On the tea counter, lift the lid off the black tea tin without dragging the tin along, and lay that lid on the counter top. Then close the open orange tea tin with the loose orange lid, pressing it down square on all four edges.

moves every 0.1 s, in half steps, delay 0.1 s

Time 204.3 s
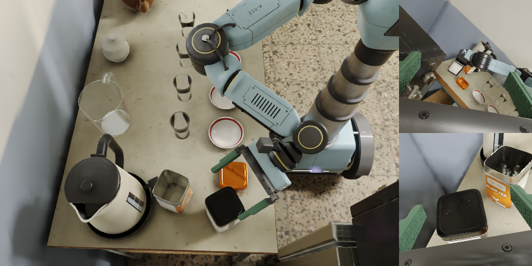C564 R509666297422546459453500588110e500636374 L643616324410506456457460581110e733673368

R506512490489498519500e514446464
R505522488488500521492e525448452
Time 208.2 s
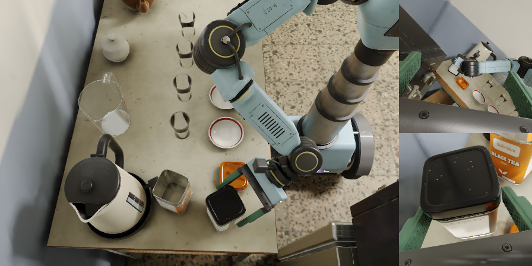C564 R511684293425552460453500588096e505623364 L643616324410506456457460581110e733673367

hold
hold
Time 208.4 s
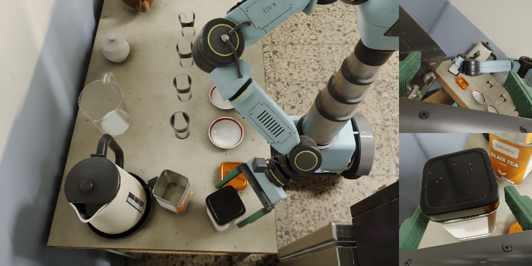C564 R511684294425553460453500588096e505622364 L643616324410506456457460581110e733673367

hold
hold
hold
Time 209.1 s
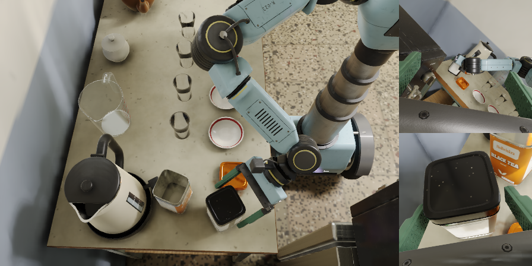C564 R511683293428557461453500588096e504621365 L643616324410506456457460581110e733673367

R489474492515502475500
R490474494515500475500
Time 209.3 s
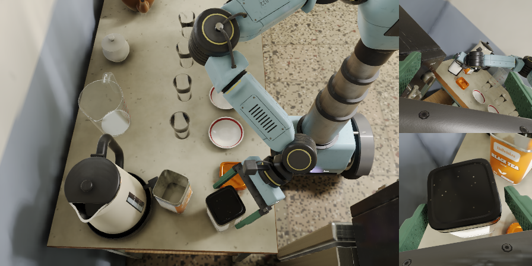C564 R510681293432563464453500588096e503619367 L643616324410506456457460581110e733673368

R494482496510500480500
R496488497505500488500
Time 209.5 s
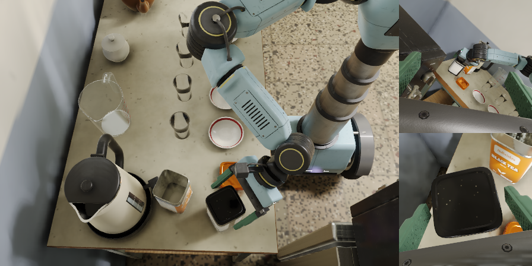C564 R509677292439573468453500588096e501617369 L643616324410506456457460581110e733672368

R499494498
hold
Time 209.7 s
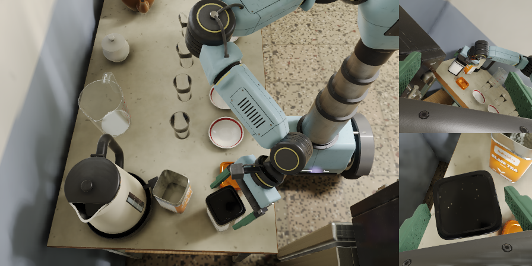C564 R509676292442575469453500588096e501616370 L643616324410506456457460581110e733672368

hold
R500500500500500500460
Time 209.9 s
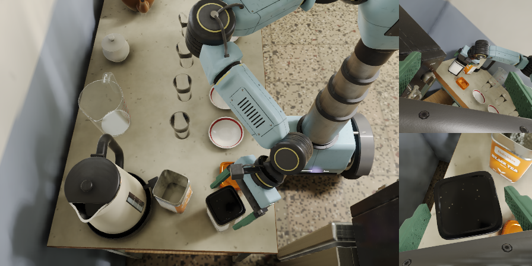C564 R509676292442575469453500588096e501616370 L643616324410506456457460581110e733672368

R500502500500500500460
R500502500500500500460
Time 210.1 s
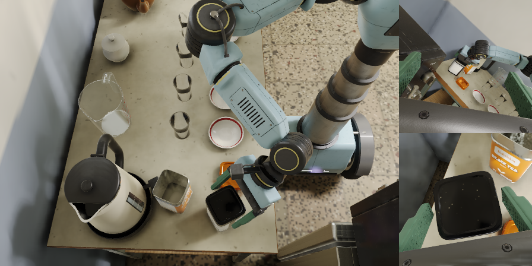C564 R509676292442575469453500588090e501616370 L643616324410506456457460581110e733672368

R498502501500500500490
R498502501500500500490
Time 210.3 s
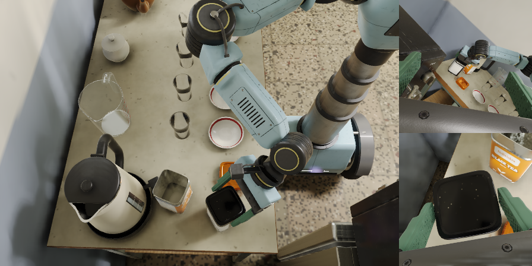C564 R509676292442575469453500588081e501616370 L643616324410506456457460581110e733672368

R500500500500500500490
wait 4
R499496498
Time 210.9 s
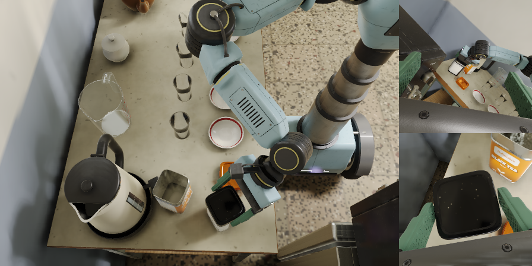C564 R508676292442575469453500588081e501616370 L643616324410506456457460581110e733672368

R499490498
R500482500
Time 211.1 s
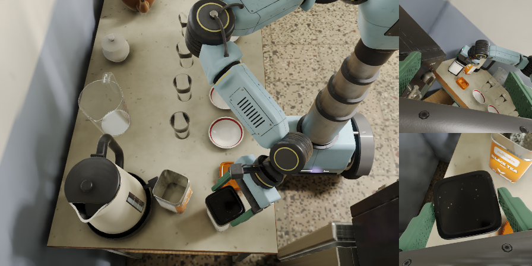C564 R508676292442575469453500588081e501616370 L643616324410506456457460581110e733672368

R500476500
R500472500
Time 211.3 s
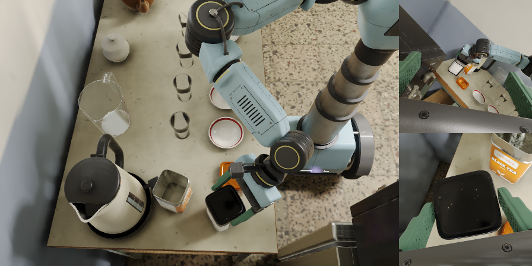C564 R508674292442575469453500588081e501616370 L643616324410506456457460581110e733672368

R498472501500502500500
R495480509500504500500
